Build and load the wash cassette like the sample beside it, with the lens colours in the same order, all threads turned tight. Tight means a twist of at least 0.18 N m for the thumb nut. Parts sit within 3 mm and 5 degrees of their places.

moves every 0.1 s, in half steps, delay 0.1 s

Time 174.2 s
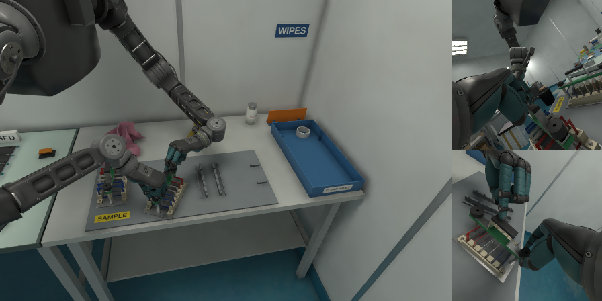C539 R450665391498600499600502494012t516528624i516566625m506545563r490543555e375603319 L458654414451571450549571552000t521456580i517453624m506456574r490460566e438611509

L501514502
L500514500
L498516501500500500500
L498516499i500502499
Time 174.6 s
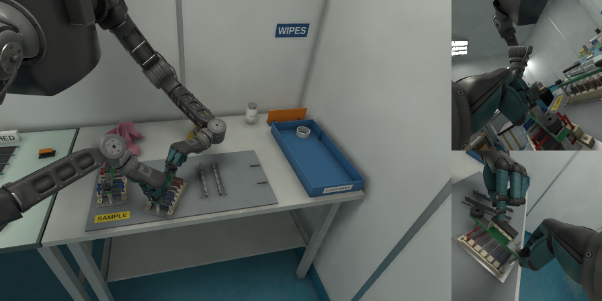C539 R450665391498600499600502494012t516528624i516565625m506545563r490543555e375603319 L458656414450570449548571551000t521456580i517450625m506456574r490460566e438611508

L496516499i500504499
hold
hold
L495514497i501506498
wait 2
Li501509497
Rt501506499i500494499 Li501510497
Rt500501500i500499500 L495516497
Rt500498500i500502500 L495518497
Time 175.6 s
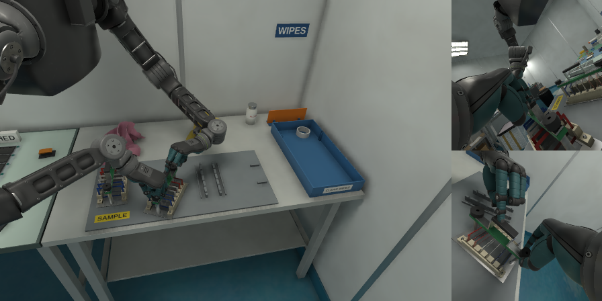C539 R450665391498600499600502494012t515528624i515566626m506545563r490543555e375603319 L458656415450570449548571551000t521456580i517449626m506456574r490460566e438611507

R499500498 Li501509497
Rt501499500
Ri500501500 Li502510496
R498500507 Li502511496
R496498522 Li502512496
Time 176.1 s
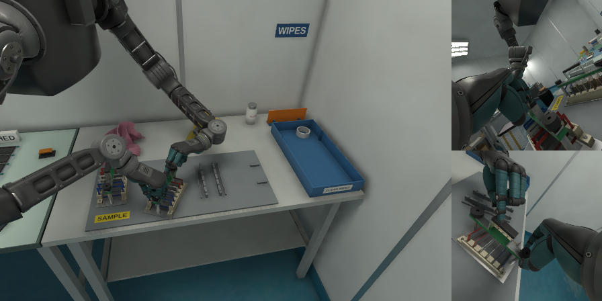C539 R450665391498600499600502494015t515526625i515568625m506545563r490543555e375603319 L458656414450570449548572551000t521456580i517449626m506456574r490460566e438611507

R490498530502502501500m500499502r500499502 Li502513495
R480498518m500499506r500498506
R477500498m500498507r500497506 Li502513495
R493500477t499500500m500499507r500498507
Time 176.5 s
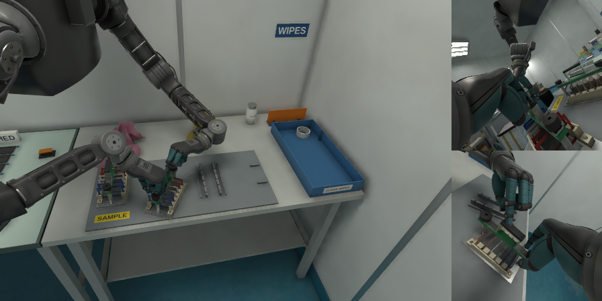C539 R448665396498600500600502494015t516526625i515568625m506544565r490542558e374605322 L458656414450570449548572550000t521456580i517450625m506456574r490460566e438611507

R506500463m500500505
R497500451m500501503
R495502454i499496499 L496518499i502512495
R528504473i499492499 Li502512495
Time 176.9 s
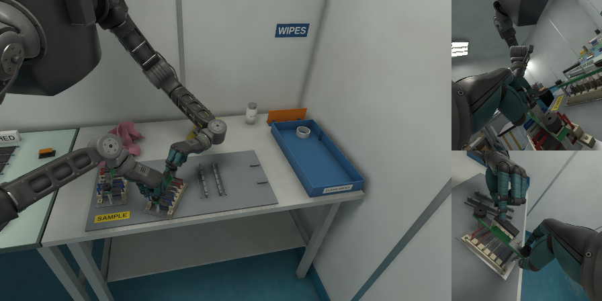C539 R447664390498600500600502494018t515525625i516574626m506543573r490540565e374600316 L458656414450570449548572550000t521456580i517451625m506456574r490460566e438611507

R551502498500500500500i499493499 L499518502
R529498521i500498500r500500501 L499518502i502510496
R500498537i500501500m500500501 Li502513495
R506498544t505505499 L496516501
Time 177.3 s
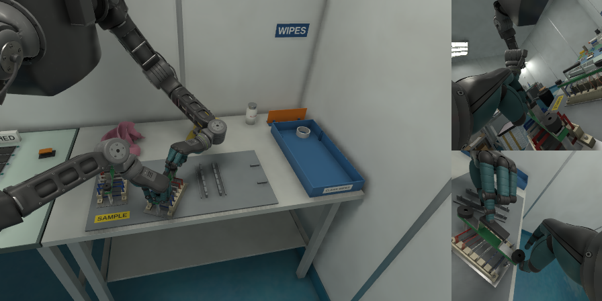C539 R453665388497600500600503494018t510521625i515567625m507543573r490540565e377602316 L458656414450570449548571551000t521456580i517450625m506456574r490460566e438611507

R504498543t508507499i500501500
R472496525t509511499 Li502512495
R449498502
R469502478t500501500
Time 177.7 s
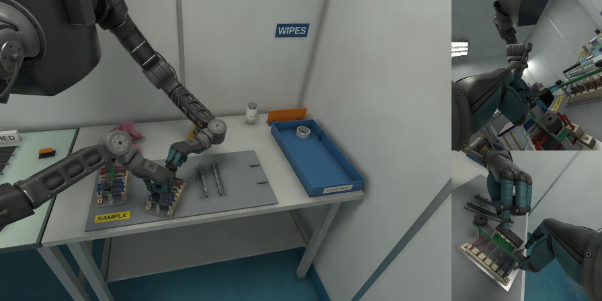C539 R451665396498600500600502494015t516526624i515568625m507543574r490540566e377606322 L458656414450570449548571551000t521456580i517451625m506456574r490460566e438611507

R498500463t498498500
R495502454e490468465 Li503514494
R494502456i499495499
R528504475
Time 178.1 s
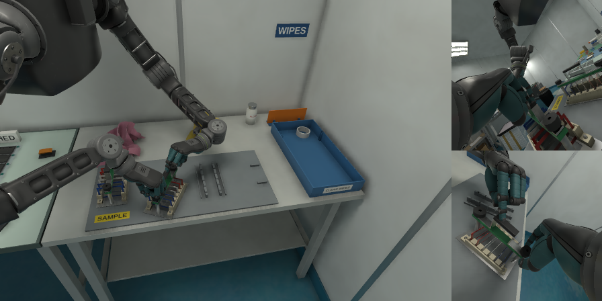C539 R447664390498600500600502494017t516526624i515574626m507543574r490540566e374600316 L458656414450570449548571551000t521456580i517450625m506456574r490460566e438611507

R551502498i500493499 L499520502i503515494
R529498521i500499500 L499518502
R500498537
R507500546t504505500i500501500
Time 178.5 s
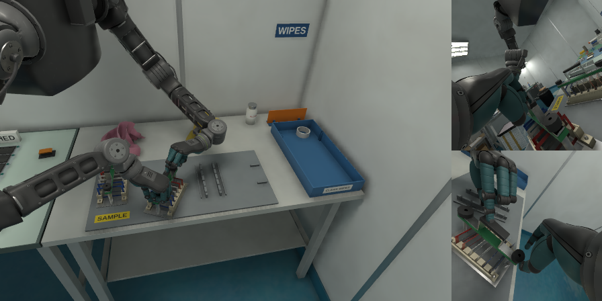C539 R453665388497600500600503494019t511521624i515567625m507543574r490540566e377602316 L458656414450570449548572550000t521456580i517452625m506456574r490460566e438611507

R504498543t507507500i500501500
R472496525t507510500
R446498501t504508499 L496518501
R469502478t500501500
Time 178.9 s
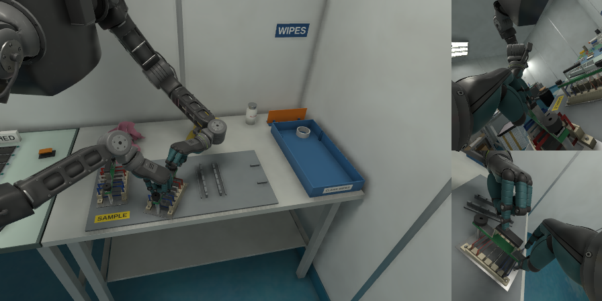C539 R451665396498600500600502494015t516525625i515568625m507543574r490540566e377606322 L458656414450570449548571550000t521456580i517452625m506456574r490460566e438611507

R500502465t498498500
R495502454
R492502457i499495499 L496516501
R528504475
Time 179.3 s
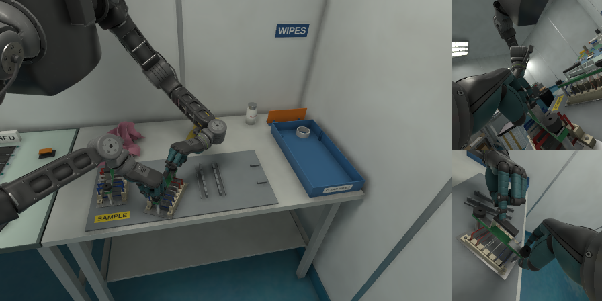C539 R447664390498600500600502494018t516526624i515574626m507543574r490540566e375600316 L458656414450570449548571551000t521456580i517451625m506456574r490460566e438611507

R552502500i500493499
R529498523i500499500
R500498537 L497518503
R506500544t505505500e499532542
